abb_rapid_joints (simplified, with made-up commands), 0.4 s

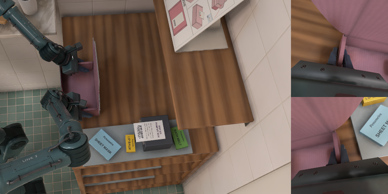R joints 85 2 -124 93 45 -76 128, 475 -13 787, 59 -18 -79, -30 -95 -1, 9. L joints 79 45 -115 100 29 -41 73, 540 189 786, 61 -14 -78, -29 -95 -6, 17. Torso joints 385. Base. Camera 316 -525 2156, 27 32 -91, 90 -43 11
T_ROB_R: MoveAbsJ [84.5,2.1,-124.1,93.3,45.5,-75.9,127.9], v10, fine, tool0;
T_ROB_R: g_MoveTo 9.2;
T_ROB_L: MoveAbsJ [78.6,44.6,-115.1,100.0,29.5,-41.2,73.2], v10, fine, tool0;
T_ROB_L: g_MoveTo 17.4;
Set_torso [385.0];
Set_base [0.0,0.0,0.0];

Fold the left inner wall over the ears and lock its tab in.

T_ROB_R: MoveAbsJ [84.1,2.0,-124.6,92.9,44.9,-75.9,128.3], v20, fine, tool0;
T_ROB_R: g_MoveTo 6.0;
T_ROB_L: MoveAbsJ [77.0,43.7,-115.2,98.6,27.3,-41.7,74.6], v30, fine, tool0;
Set_torso [383.9];
Set_base [-0.1,0.0,0.0];
